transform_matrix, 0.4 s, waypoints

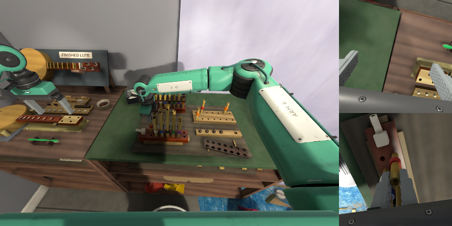R 561 106 1062, 1 1 -100, 99 -14 1, 14. L 481 467 1201, 0 0 -100, 0 100 0, 110. Base. Camera 138 3 1521, 72 -1 -70, -1 -100 0
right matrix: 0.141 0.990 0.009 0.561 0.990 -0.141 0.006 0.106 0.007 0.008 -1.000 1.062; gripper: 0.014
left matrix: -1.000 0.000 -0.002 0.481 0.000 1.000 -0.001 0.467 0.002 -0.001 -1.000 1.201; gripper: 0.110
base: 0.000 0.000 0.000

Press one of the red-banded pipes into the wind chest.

right matrix: 0.141 0.990 0.009 0.561 0.990 -0.141 0.004 0.105 0.006 0.008 -1.000 1.061; gripper: 0.027
left matrix: -1.000 0.000 -0.001 0.481 0.000 1.000 0.000 0.468 0.001 0.000 -1.000 1.200
base: 0.000 0.000 0.001
